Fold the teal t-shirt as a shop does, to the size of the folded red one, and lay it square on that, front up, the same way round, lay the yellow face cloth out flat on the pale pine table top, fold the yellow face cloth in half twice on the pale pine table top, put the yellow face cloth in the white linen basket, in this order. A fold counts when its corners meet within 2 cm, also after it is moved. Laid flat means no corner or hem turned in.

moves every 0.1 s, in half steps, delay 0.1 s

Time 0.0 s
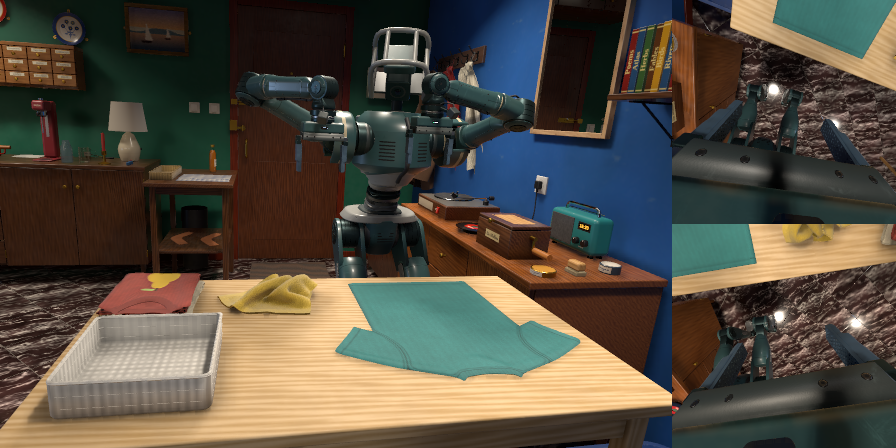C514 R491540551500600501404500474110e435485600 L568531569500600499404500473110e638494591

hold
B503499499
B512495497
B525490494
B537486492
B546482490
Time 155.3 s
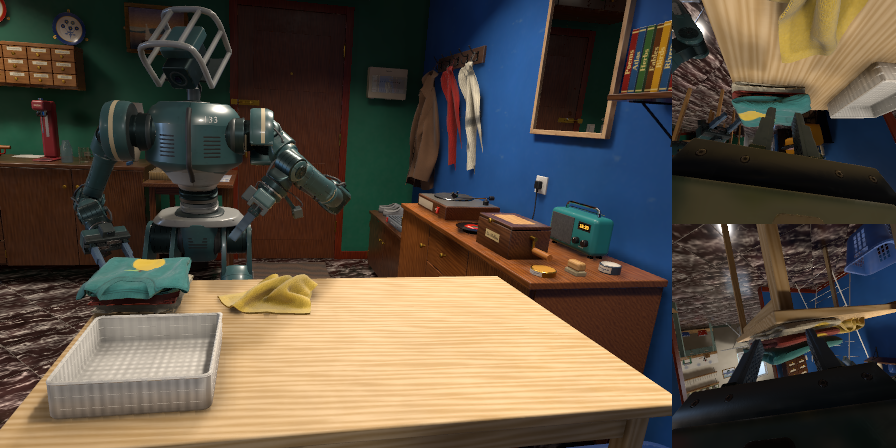C514 R367604517562545436572500570060e297586616 L444573495442577472517478404024e501561575

R517508477502500499500
R510504485
hold
R502500499
hold
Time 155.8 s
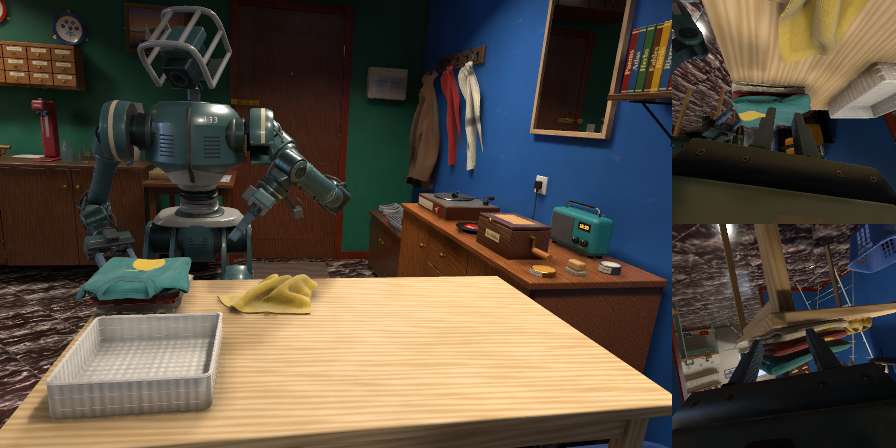C514 R371605513562546436572500570060e300588613 L444573495442577472517478404024e501561575

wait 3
R501500497
R504500495
R508500493
R508500493
R507500492
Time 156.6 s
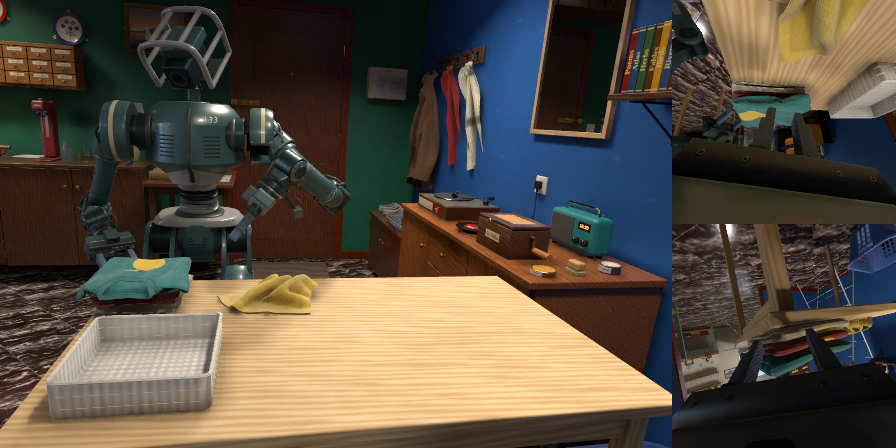C514 R372605512562546436572500570060e302589611 L444573495442577472517478404024e501561575

R509500491
R510500492
R508500493
R507500492
R509500491
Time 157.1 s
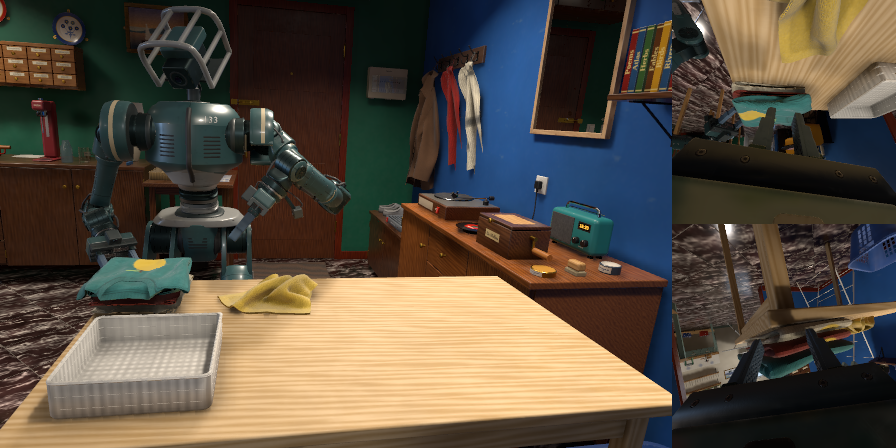C514 R374605510562546436572500570060e304591609 L444573495442577472517478404024e501561575

R510500492
R508500493
R507500492
R509500491
R509500491
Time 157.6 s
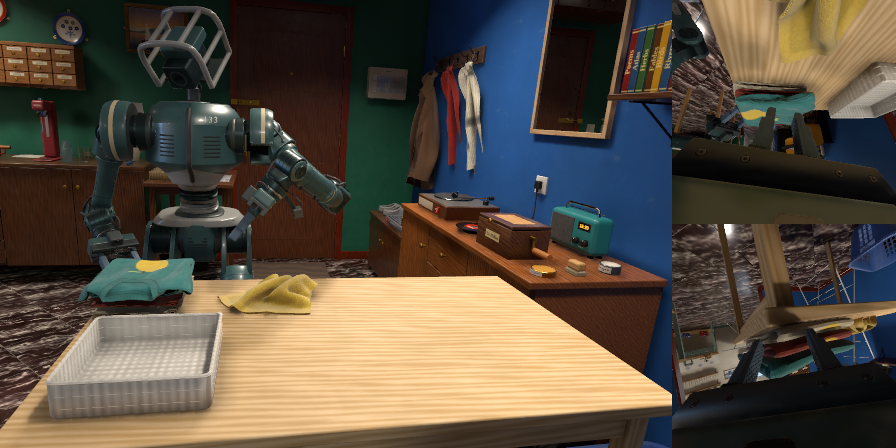C514 R376605507562546436572500570060e307593607 L444573495442577472517478404024e501561575

R509500491
R509500491
R510500492
R508500493
R507500492
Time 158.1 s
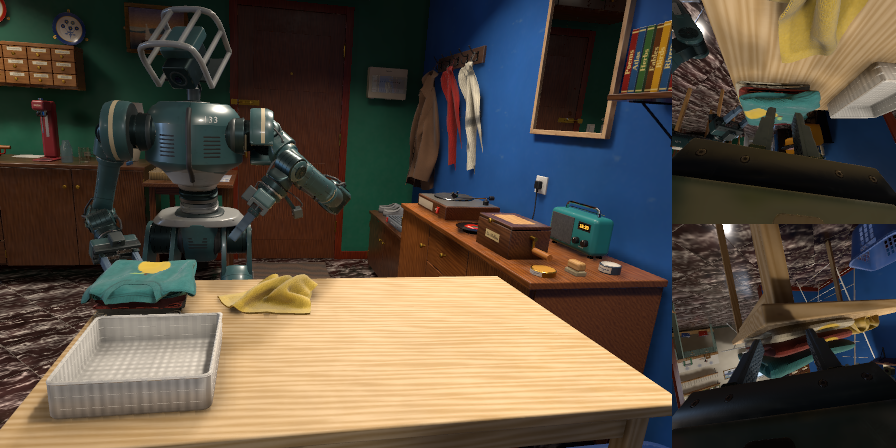C514 R379605505562546436572500570060e309594604 L444573495442577472517478404024e501561575

R509502491
R509502491
R509500491
R509500491
R507500492498500501500
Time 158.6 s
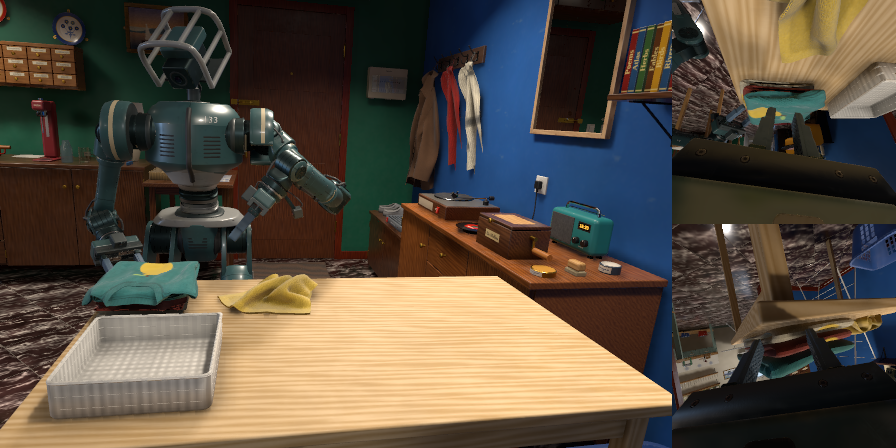C514 R381605503562546436572500570060e312595602 L444573495442577472517478404024e501561575

R508500493
R510500492
R510500492
R509500491
R509500491
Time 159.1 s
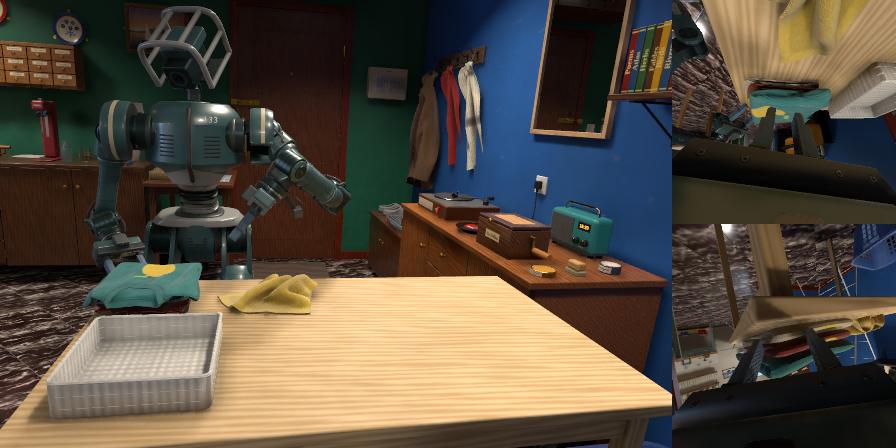C514 R383605501562545436572501570060e313596600 L444573495442577472517478404024e501561575

R507502492
R507502492
R507500492
hold
R503500496
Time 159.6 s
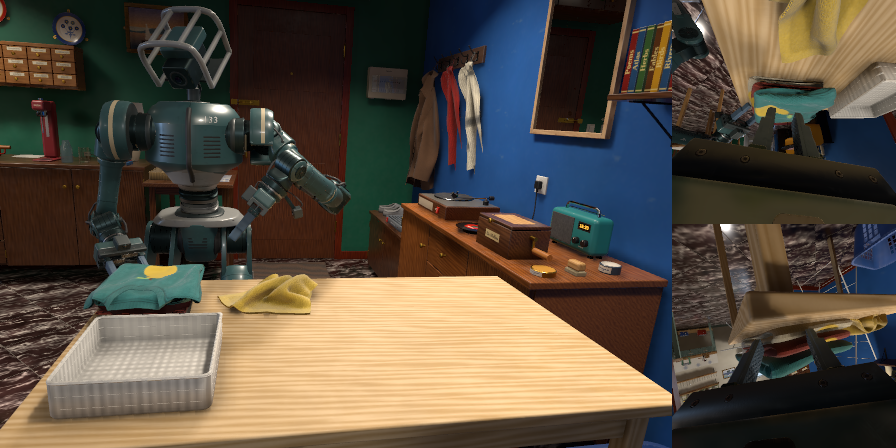C514 R385605499562545436572501570060e315597598 L444573495442577472517478404024e501561575

hold
hold
hold
R499500503 L502500499
L501500497500500500503
R498500505 L501500497497500499500
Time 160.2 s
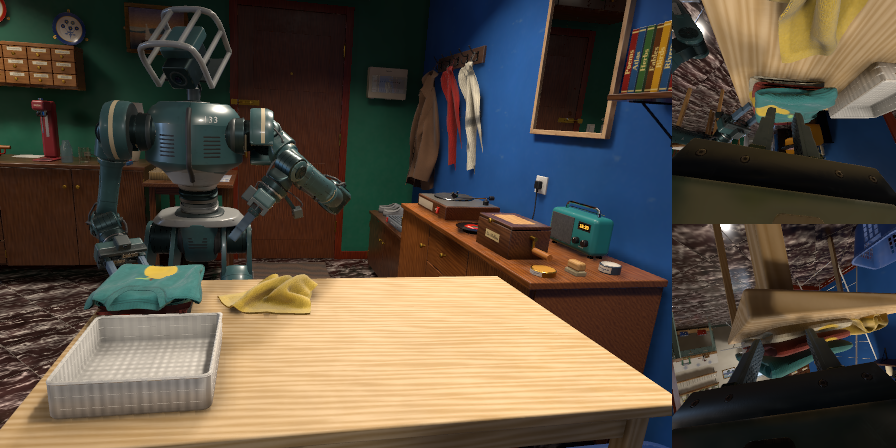C514 R385605499562545436572501570060e316597598 L444573495442577472517478404024e501561575

R495500507 L501500497495502498500
R492500511 L501500497493504499500
R492500514 L500500496493504499506
R490500515 L501500493492506498500
R486498517502500499500 L502500492489506497505
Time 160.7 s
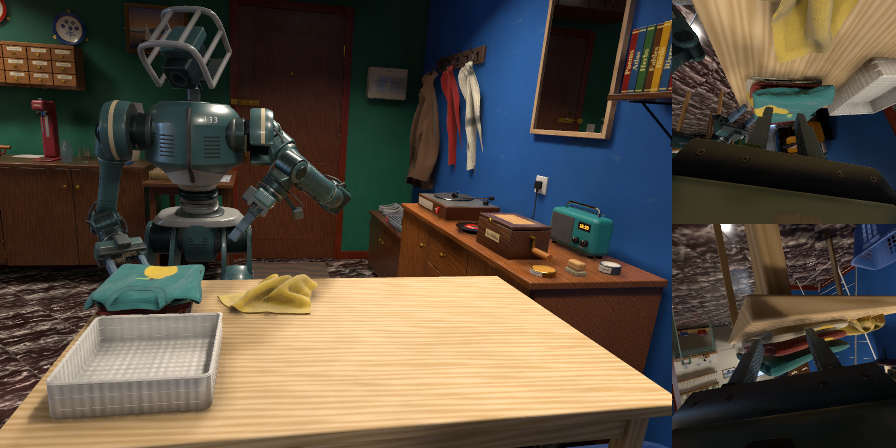C514 R384605501562545436572501570060e314596600 L444573494442576470515474405033e501561576

R484498516 L501500490486508496500
R484498513500500500503 L501502490486508496506
R481496506497494502500 L501502490485508497500
R477494499494488506505 L501502490484510495506
R471490493489482509500 L500500488481510495500
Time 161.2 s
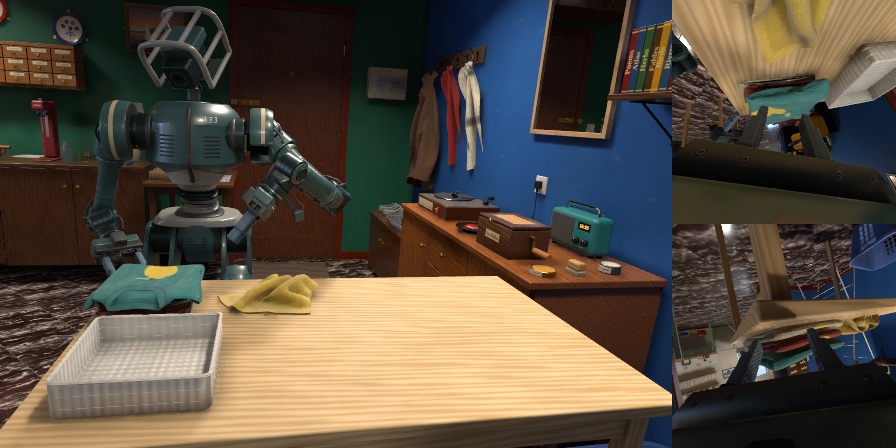C514 R378605505563545437570502572067e305593602 L445574491442574464506460409048e501562576

R465486490485476511505 L499500487482510496507
R458482487484474513500 L501500486482512496500e493510504
R455478484484474513505 L501502486482512496506
R454478482484474513500 L500504488481510495500
R454478480486474512505 L502502487481510495506
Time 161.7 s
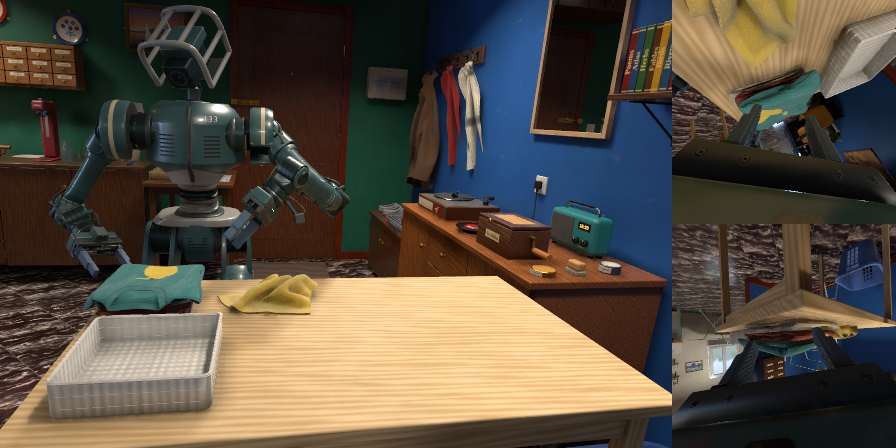C514 R369601502571545445553517583078e286583592 L445574488441570459495446416063e500563577

R460476481485474511500 L502500487482510496500
R464476481483474511505 L500502488484510495506
R470478480484474513500 L500502488483510494500
R478480480484474513504 L499504487481510495507
R489484483483476510500 L499504487482510496500
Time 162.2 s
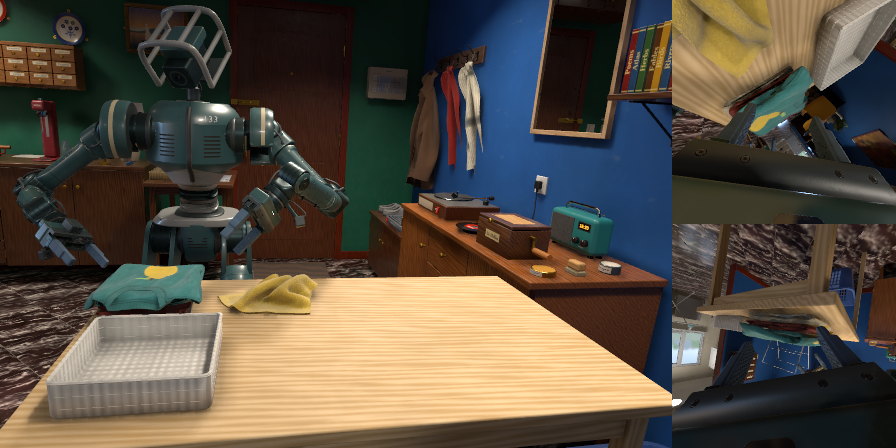C514 R358594496578547459525537590091e271567579 L445574484441565452483432429079e500565578

R497488486479478507500 L500502488482512496506
R502490483473480506500 L500502488482512496500
R504490479470480503504 L499504487482510496507
R505492476469482501500 L499504487482510496500
R506492474467482502500 L499504487481510495506
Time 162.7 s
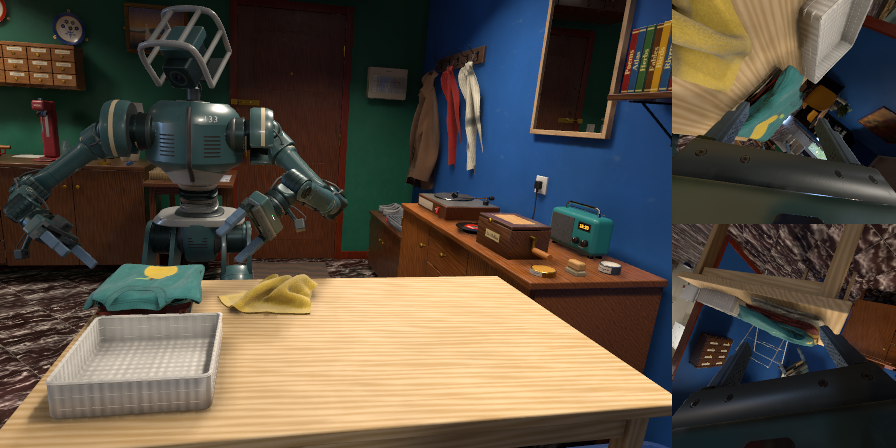C514 R357591491583542464505558581096e275570575 L445575481438558448474422444095e499567579

R507490471468482504500 L499504487481510495500
R509490470470482503505 L498504488484510495506
R511494466470482503500 L500504488484510495500
R512494464470484503500 L500504488482510496500
R514494463470484503500 L498506488482510501500
